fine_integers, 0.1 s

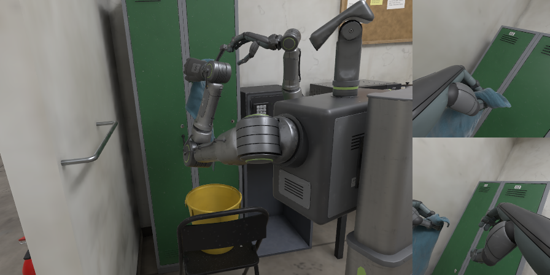R 652 -37 1387, 59 50 -63, 59 26 76, 59, tips 18 17 148, 25 94 149, 5 94 149, -15 95 145, -33 97 130. L 666 135 1338, 79 -57 -23, -62 -73 -30, 0, tips 19 -44 149, 27 -63 150, 5 -62 150, -15 -57 145, -33 -60 130. Camera -438 673 1400, 86 -42 -29, -46 -89 -6
65163,-3723,138680,13071,22520,11599,5928,1792,1729,14770,2487,9440,14904,453,9434,14895,-1511,9522,14460,-3284,9716,12978,66644,13458,133779,20671,-10498,18129,37,1884,-4411,14871,2651,-6304,15041,496,-6151,15038,-1475,-5727,14506,-3327,-5990,13030

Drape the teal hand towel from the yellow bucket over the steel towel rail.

63652,-9394,138959,13460,22003,10999,5974,1799,1702,14771,2482,9494,14905,457,9445,14891,-1508,9547,14462,-3275,9736,12974,66099,16197,134951,22322,-10748,19318,0,2262,-8266,13081,2297,-4035,14053,576,-4880,14370,-1472,-5784,14498,-3318,-5985,13030
